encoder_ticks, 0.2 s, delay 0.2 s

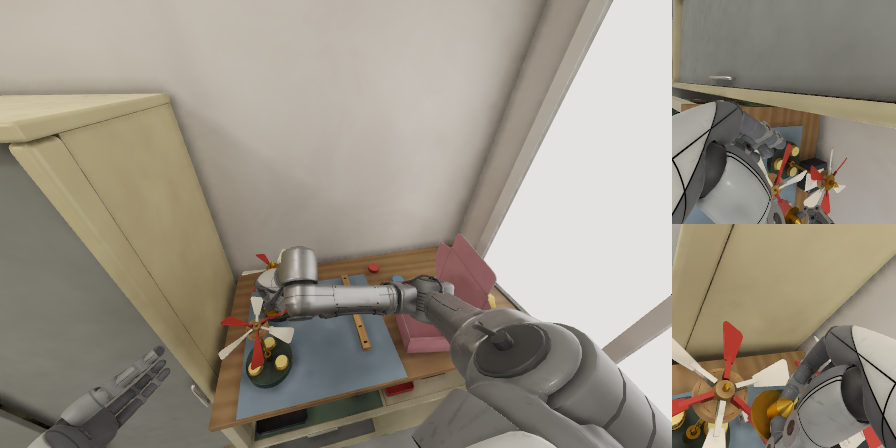R joints 33 40 -47 129 26 -86 50, 558 -118 1081, 1 1 -100, 94 35 1, 4, tips 17 37 122, 19 65 123, 7 49 68, -11 47 60. L joints 4 30 0 144 -135 79 -37, 466 114 1212, 54 -84 -1, -45 -30 84, 104, tips 9 10 133, 25 -112 135, 6 -113 135, -11 -113 131. Torso joints 909. Base. Camera 129 -49 1627, 69 -45 -56, -55 -84 0
2420,2498,1517,3519,2338,1064,2614,4,17,37,122,19,65,123,7,49,68,-11,47,60,2098,2386,2046,3692,508,2949,1628,104,9,10,133,25,-112,135,6,-113,135,-11,-113,131,909,0,0,2048

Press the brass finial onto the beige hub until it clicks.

2444,2426,1456,3473,2282,1060,2642,0,17,48,118,21,54,118,7,49,68,-11,47,60,2098,2386,2046,3693,508,2949,1628,104,9,10,133,25,-112,135,6,-113,135,-11,-113,131,909,0,0,2048
